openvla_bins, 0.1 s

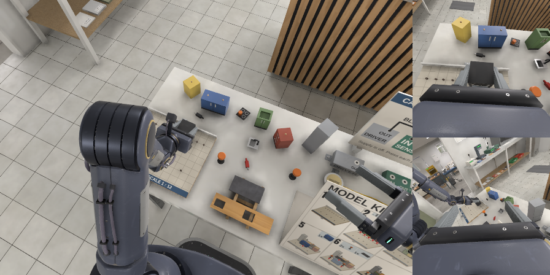R 290 94 514, -60 -57 57, 80 -34 50, 110. L -67 -35 875, 34 -38 86, 90 40 -18, 49. Base. Camera 1687, 0 -42 -91

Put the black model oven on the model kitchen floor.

128 128 128 128 128 128 255 128 129 130 128 128 128 88 128 128 128
